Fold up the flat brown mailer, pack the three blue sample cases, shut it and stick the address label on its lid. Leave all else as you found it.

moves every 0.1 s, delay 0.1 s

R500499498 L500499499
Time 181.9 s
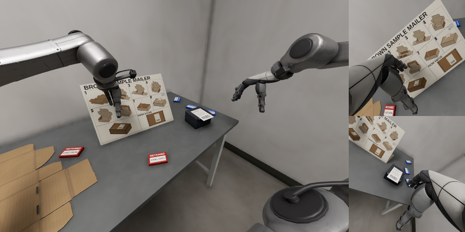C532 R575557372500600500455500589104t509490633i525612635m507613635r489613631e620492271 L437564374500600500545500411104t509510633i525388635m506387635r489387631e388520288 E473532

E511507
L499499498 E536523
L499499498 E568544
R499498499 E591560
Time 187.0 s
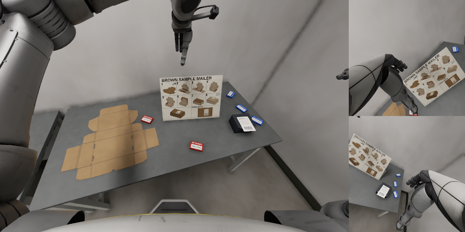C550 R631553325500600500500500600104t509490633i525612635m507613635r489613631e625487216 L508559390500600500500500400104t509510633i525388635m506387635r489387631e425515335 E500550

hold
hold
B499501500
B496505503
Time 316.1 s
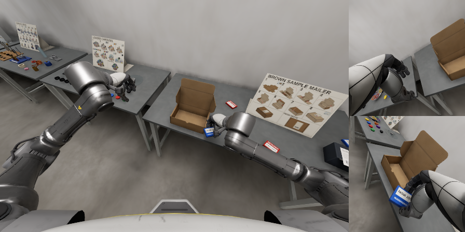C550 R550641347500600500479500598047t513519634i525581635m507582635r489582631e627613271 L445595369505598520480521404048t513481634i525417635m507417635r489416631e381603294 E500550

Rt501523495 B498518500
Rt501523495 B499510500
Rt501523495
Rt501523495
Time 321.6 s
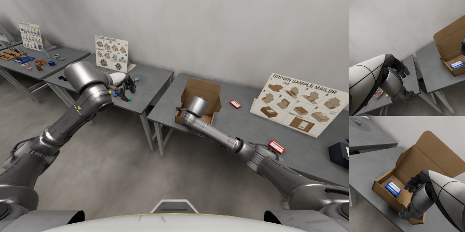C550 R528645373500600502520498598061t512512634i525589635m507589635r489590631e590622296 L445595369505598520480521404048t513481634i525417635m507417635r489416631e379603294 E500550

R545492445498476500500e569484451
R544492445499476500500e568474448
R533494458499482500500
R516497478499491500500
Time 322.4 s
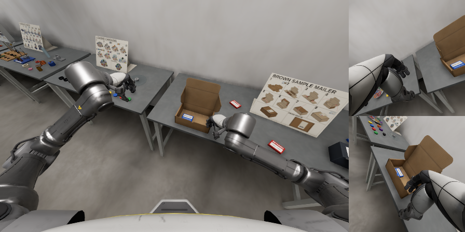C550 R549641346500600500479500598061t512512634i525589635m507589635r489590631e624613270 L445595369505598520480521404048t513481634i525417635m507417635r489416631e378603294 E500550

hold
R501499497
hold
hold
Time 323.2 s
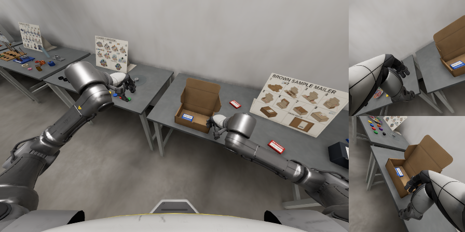C550 R550641346500600500479500598061t512512634i525589635m507589635r489590631e624613270 L445595369505598521480521404048t513481634i525417635m507417635r489416631e378603294 E500550

B509479483
B512472478
B515465472
B517459467
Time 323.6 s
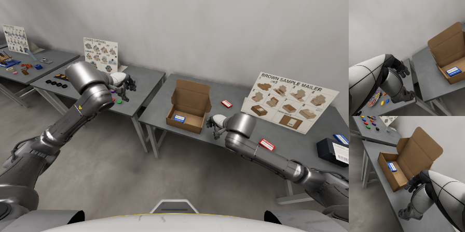C550 R550641346500600500479500598061t512512634i525589635m507589635r489590631e623613271 L445595369505598521480521404048t513481634i525417635m507417635r489416631e377603293 E500550

B519453463
B521448459
B523443455
B524439452
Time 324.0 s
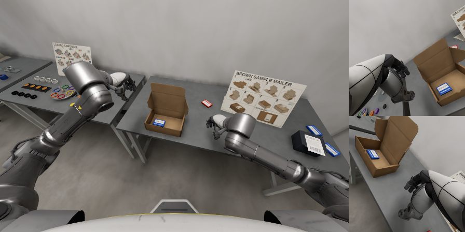C550 R550641346500600500479500598061t512512634i525589635m507589635r489590631e621613271 L445595369505598521480521404048t513481634i525417635m507417635r489416631e375603291 E500550

B526435449
B527433447
B527431446
B527429445
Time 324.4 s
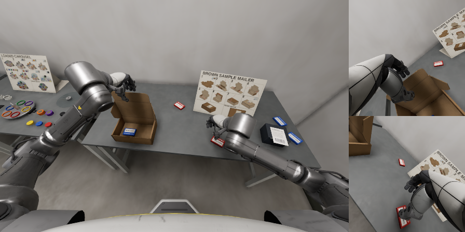C550 R549641346500600500479500598061t512512634i525589635m507589635r489590631e620613271 L445595369505598520480521404048t513481634i525417635m507417635r489416631e373603290 E500550

B528429444
B528430444
B527431445
B527432447
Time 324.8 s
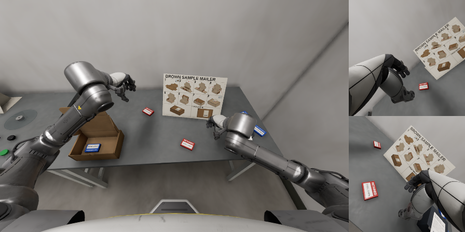C550 R549641345500600500479500598061t512512634i525589635m507589635r489590631e620613271 L445595369505598520480521404048t513481634i525417635m507417635r489416631e373603290 E500550

B526435449
B525438451
B523442454
B521447458
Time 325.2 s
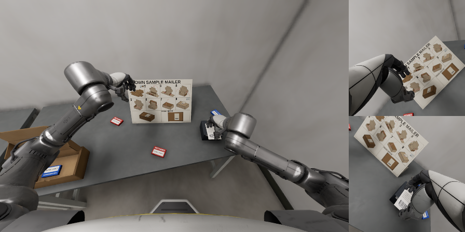C550 R549641345500600500479500598061t512512634i525589635m507589635r489590631e620613270 L445595369504598520480521404048t513481634i525417635m507417635r489416631e373603290 E500550

B519452462
B517458467
B515465472
B512471477
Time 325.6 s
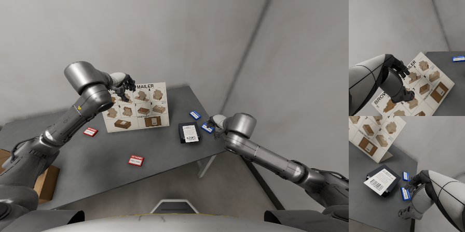C550 R549641345500600500479500598061t512512634i525589635m507589635r489590631e621613270 L445595369504598520480521404048t513481634i525417635m507417635r489416631e375603292 E500550

B510478482
B507485488
B504492494
hold
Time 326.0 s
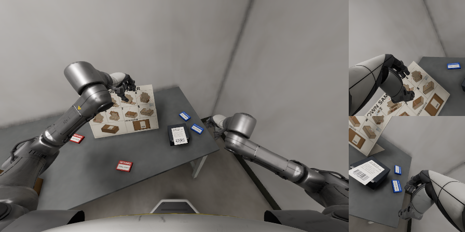C550 R549641345500600500479500598061t512512634i525589635m507589635r489590631e623613270 L444595369504598520480521404048t513481634i525417635m507417635r489416631e376603293 E500550

hold
hold
hold
hold
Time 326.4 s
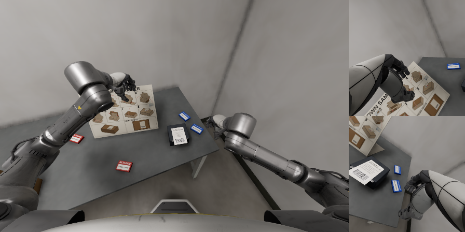C550 R549641346500600500479500598061t512512634i525589635m507589635r489590631e625613270 L445595369505598521480521404048t513481634i525417635m507417635r489416631e378603294 E500550

hold
hold
hold
L519516507499505501500t500503500i500497500m500498500r500498500
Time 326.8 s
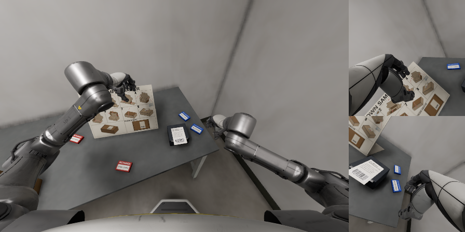C550 R549641346500600500479500598061t512512634i525589635m507589635r489590631e624613270 L445595369505598520480521404048t513481634i525417635m507417635r489416631e378603294 E500550

L539532517497511502500t499506500i500494500m500494500r500494500
L551541522496514502500t499509500i500491500m500491500r500491500
L552541522497514502500t498510500i500490500m500490500r500490500
L551542521497514502500t499508500i500492500m500492500r500492500
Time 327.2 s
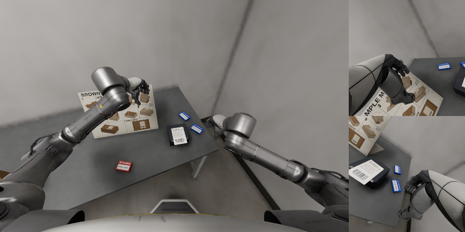C550 R549641346500600500479500598061t512512634i525589635m507589635r489590631e624613270 L460608376505599515466516407064t512489634i525409635m507409635r489408631e386606299 E500550

L549541520497514502500i500496500r500496500
L549540520497513502500
L550540521498513501500
L551541522497514501500
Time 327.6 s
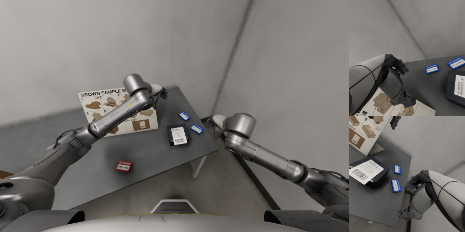C550 R549641346500600500479500598061t512512634i525589635m507589635r489590631e624613270 L480625384503600509448509415075t511495634i525403635m507403635r489403631e399609306 E500550

L550542521497514501500
L550541521497514502500
L549540521498513502500
L550539521498513501500
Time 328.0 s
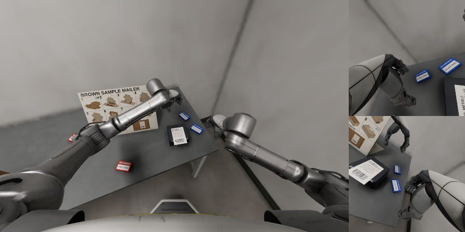C550 R549641346500600500479500598061t512512634i525589635m507589635r489590631e624613270 L501642393501600503432503427076t511495634i525403635m507403635r489403631e416609314 E500550

L546537520498513501500
L530524512
L511508504501503500500
hold
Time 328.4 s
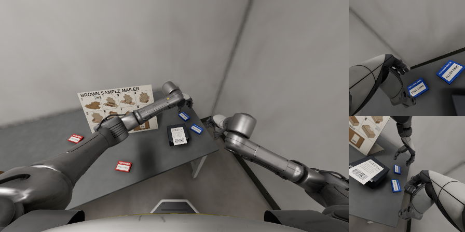C550 R549641345500600500479500598061t512512634i525589635m507589635r489590631e623613270 L516655400499600499423499437076t511495634i525403635m507403635r489403631e434604321 E500550

hold
hold
hold
hold
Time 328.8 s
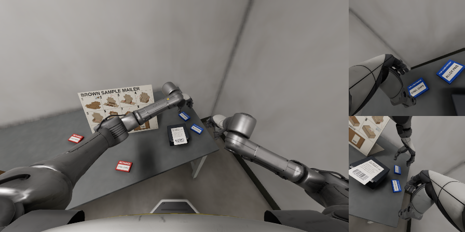C550 R549641346500600500479500598061t512512634i525589635m507589635r489590631e624613270 L516655400500600500422500437076t511495634i525403635m507403635r489403631e435604321 E500550

L498498499
hold
hold
hold
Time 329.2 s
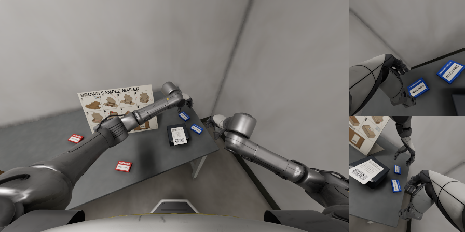C550 R549641346500600500479500598061t512512634i525589635m507589635r489590631e624613270 L516655400500600500422500437076t511495634i525403635m507403635r489403631e435604321 E500550

hold
L502516501500499500500t501495500i500504500m500504500r500503500
L503532503500498500500t501494500i500505500m500505500r500505500
L503538502i500505500m500505500r500505500
L501532501t500496500m500501500
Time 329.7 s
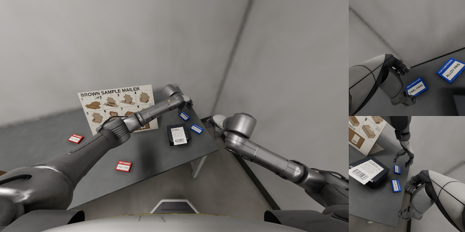C550 R549641346500600500479500598061t512512634i525589635m507589635r489590631e624613270 L517661401500600500423500436068t512491634i525407635m507406635r489406631e438606320 E500550

L500527500t500490500i500505500m500502500
L499523499t500500501i501500500m500501500
L498514499t499503500i500499500
hold
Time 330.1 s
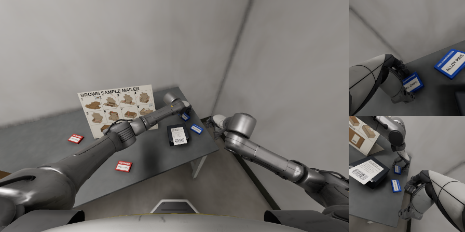C550 R549641345500600500479500598061t512512634i525589635m507589635r489590631e624613270 L517675401500600500424500436060t513486634i525410635m507409635r489408631e444608318 E500550

hold
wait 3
L499498498
hold
hold
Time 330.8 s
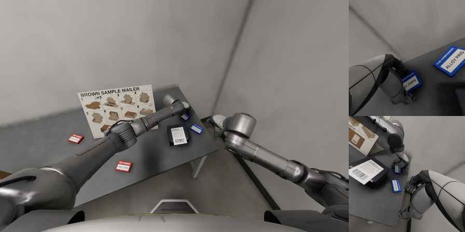C550 R549641346500600500479500598061t512512634i525589635m507589635r489590631e624613270 L517675401500600500424500436064t512489634i525409635m507409635r489408631e443609318 E500550

hold
Lt501496500i500504500m500503500r500503500
Lt501495500i500505500m500505500r500505500
Lt501495500i500505500m500505500r500505500
Lt501496500i500505500m500505500r500505500
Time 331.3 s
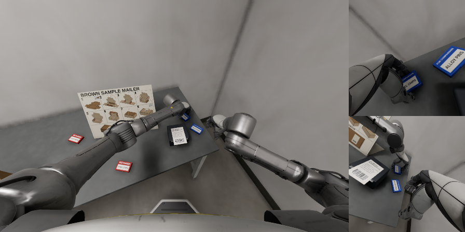C550 R549641346500600500479500598061t512512634i525589635m507589635r489590631e624613270 L517675401500600500424500436056t513485634i525413635m507413635r489412631e443609318 E500550

Lt501496500i500505500m500505500r500505500
Li500505500m500505500r500505500
Lt500501500i500499500m500501500r500505500
L499499498t500492500i500503500m500501500r500504500
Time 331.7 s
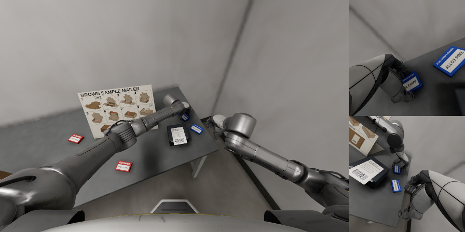C550 R549641346500600500479500598061t512512634i525589635m507589635r489590631e624613270 L517675401500600500424500436050t513483634i525418635m507418635r489418631e443609318 E500550

Lt501483498i500508499m500502500r500502500
Lt502477496i499512498m500505499r500504499
L498485498t501479496m500506498
L496459497500499500500t502478495i499514497m500508498
